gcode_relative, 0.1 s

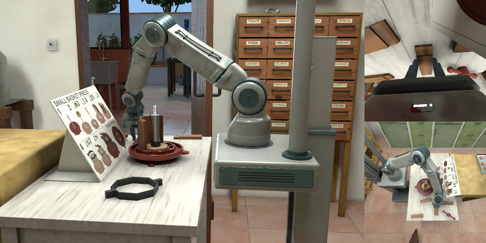R 519 -341 21, -1 -43 -90, 100 -2 0, 37. Base. Camera 139 1315 456, 11 -97 -21, -99 -11 0

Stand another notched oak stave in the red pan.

G91 G1 X-0.8 Y0.3 Z8.7 A0.5 B-0.2 C-0.5 S26.6
